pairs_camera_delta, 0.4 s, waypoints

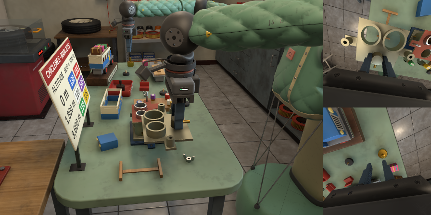R -179 -326 1456, -1 88 47, 9 -46 88, 30. L 38 31 639, -1 89 46, -13 -46 88, 30. Base. Camera 496, 1 -89 -46

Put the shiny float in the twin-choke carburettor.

R: position x=+0 y=+6 z=+35 rotation rx=+0.1 ry=+0.0 rz=+0.0 | L: position x=+0 y=-1 z=+0 rotation rx=-0.1 ry=-0.1 rz=+0.1 grip=-10 | base forward=+0 left=+0 turn_left=+0.0
